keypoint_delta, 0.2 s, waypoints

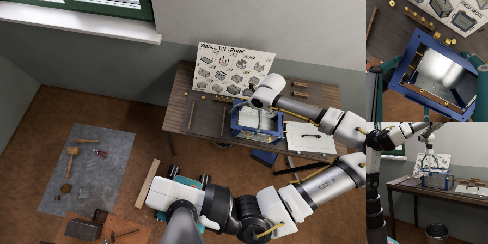R 337 891 382, -1 100 0, 98 1 -20, 175, tips 0 -84 201, 92 51 193, -93 52 193. Base. Camera 1050, 0 93 36, 100 1 0

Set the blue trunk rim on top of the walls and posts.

R533511493508503498497499500t500502501i451492510m548492510 B500500500
